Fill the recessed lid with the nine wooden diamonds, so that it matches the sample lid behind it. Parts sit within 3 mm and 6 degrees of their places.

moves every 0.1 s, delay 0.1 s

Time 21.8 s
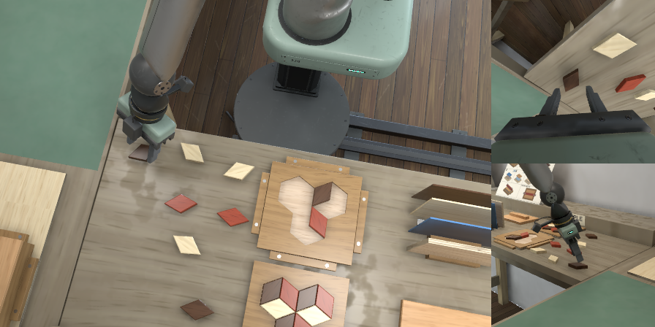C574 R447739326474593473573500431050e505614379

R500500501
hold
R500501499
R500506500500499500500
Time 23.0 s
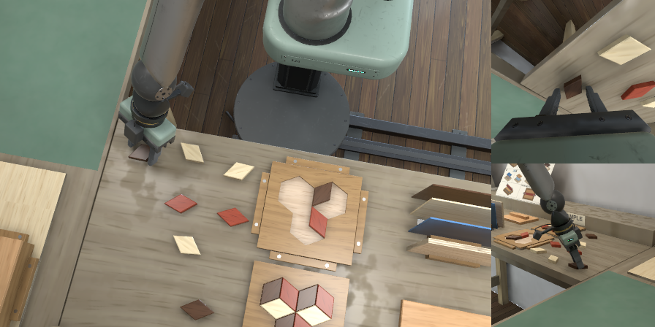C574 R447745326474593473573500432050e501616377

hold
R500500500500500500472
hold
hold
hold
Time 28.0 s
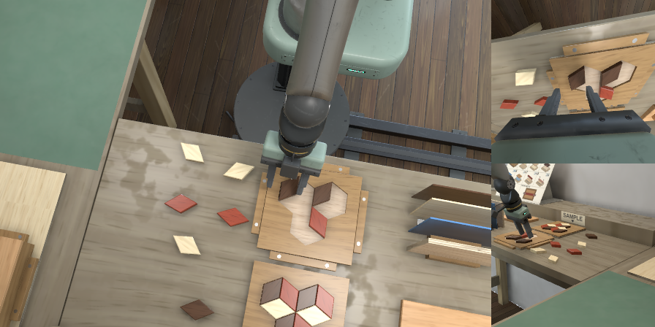C574 R518737305489592464596500471050e537608375

R441500492500525500500
R439502492500525501500
R439502492500525501500
R442502493500524501500
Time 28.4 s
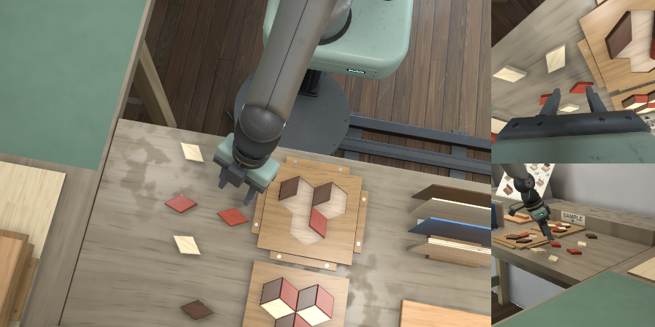C574 R492736301477593470579500438050e535611368

R445503494499523501500
R459506495499518501500
R475508497500511500500
R489506498500505500500
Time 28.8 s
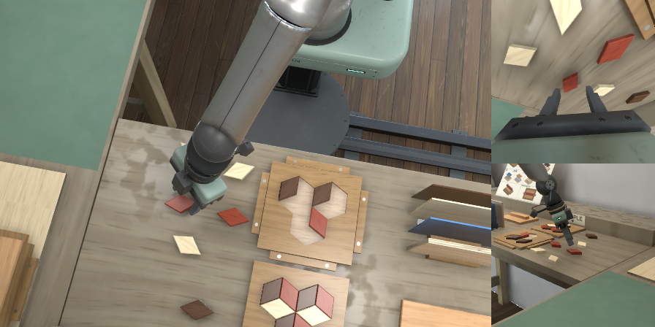C574 R470738299468592479554500416050e531617356

hold
R500500500
hold
R500501500
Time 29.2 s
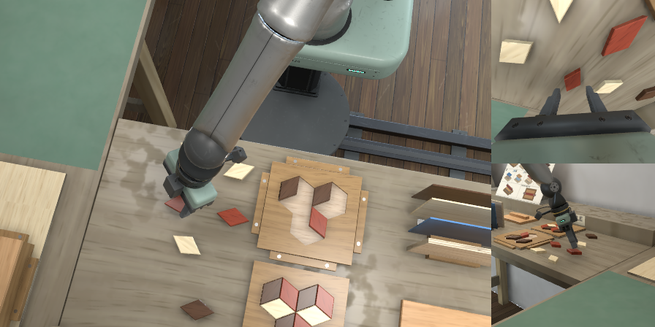C574 R467739298467592480550500413050e530619354

R500506500
R500511499
R500511499
R501509500
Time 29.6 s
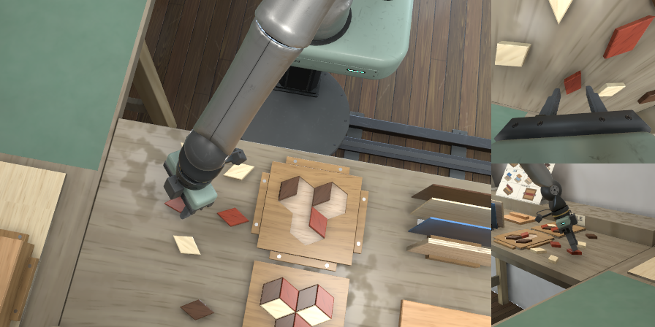C574 R467742298467592481550500413050e529620352

R501506500
hold
R500501500
hold
hold
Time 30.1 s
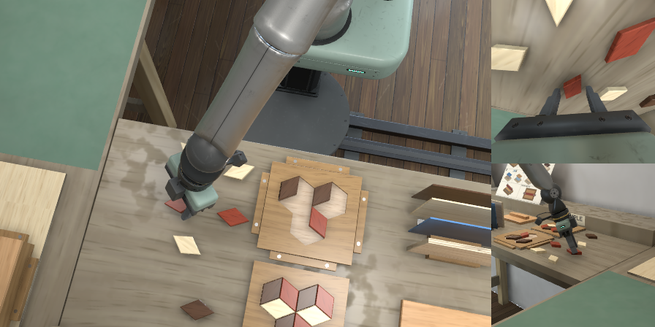C574 R467745298467592480550500414050e528621351

hold
R500500500500500500472
hold
hold
hold
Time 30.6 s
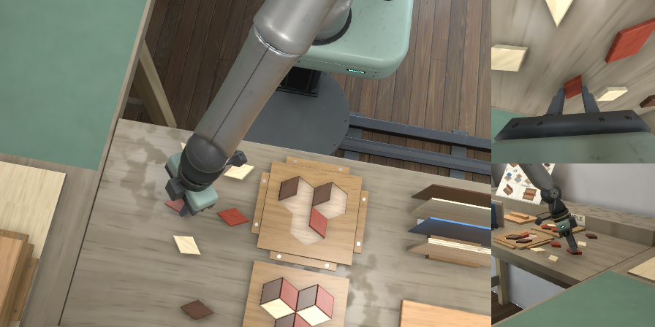C574 R467745298467592480550500414033e528621351

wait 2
R500490500500499500500
R503480500500496500500
R516476500500486500500
R529479499500477500500
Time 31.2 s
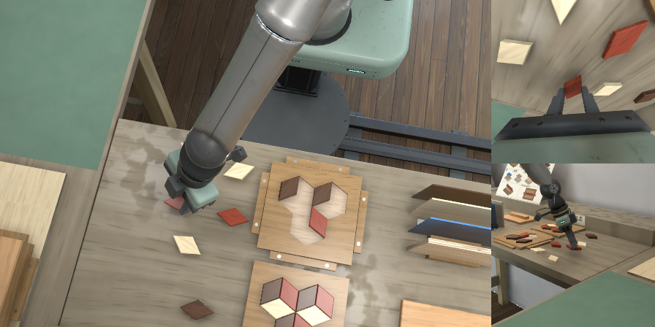C574 R468739298468592479555500416033e529619354

R539487500500472500500
R545496500500470500500
R548499500500470500500
R548499501500471500500
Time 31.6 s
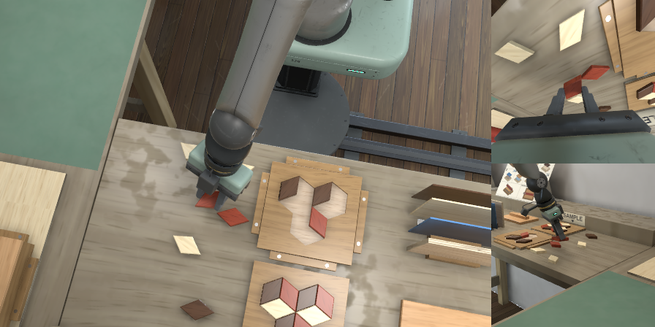C574 R486734298479592467585500447033e528612367

R548500501500471499500
R548500501501470499500
R548499501500470499500
R549499501500471499500
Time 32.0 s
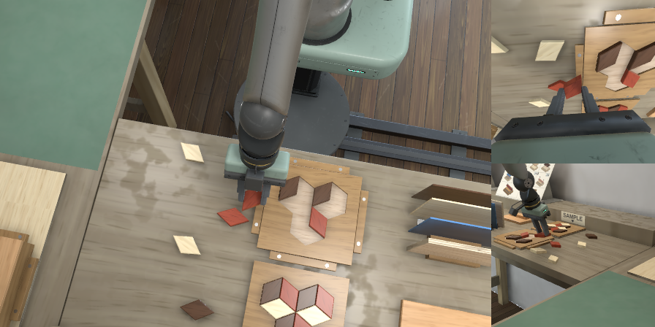C574 R507734298495592462599501490033e524609375

R548500502500471500500
R548500502500470500500
R548500503500470499500
R547500503501471499500
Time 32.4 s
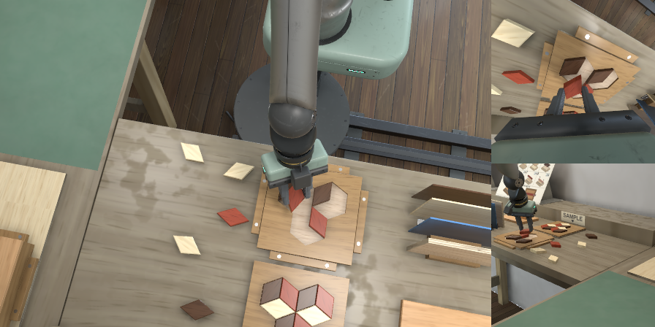C574 R528734299512592463594501534033e520609378

R546502503501471499500
R543504503500473499500
R529510503500480499500
R515514502500487500500
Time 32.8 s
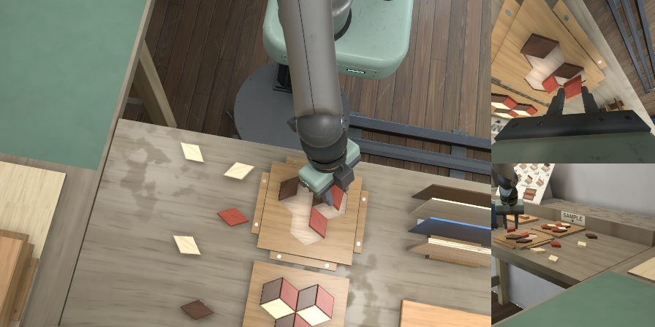C574 R547735301527592472572500569033e515612374

R505510500500493500500
R501503500
hold
hold
R500503500
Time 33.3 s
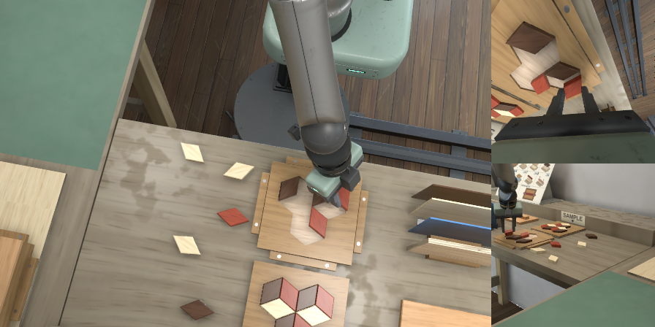C574 R550738301529592475565500576033e512614370

R500507500
R500508500
R500506500
R499504500
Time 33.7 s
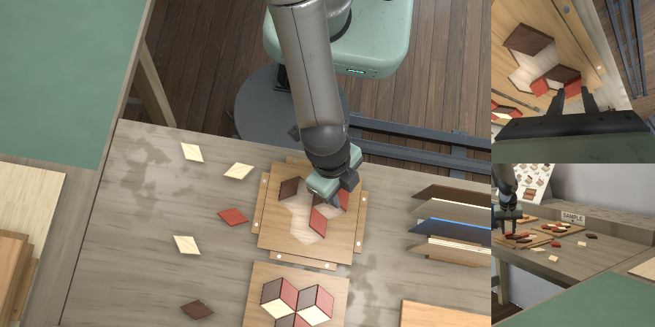C574 R550741301529592475566500575033e512615368

R499504500
R500504500
R501503500
hold
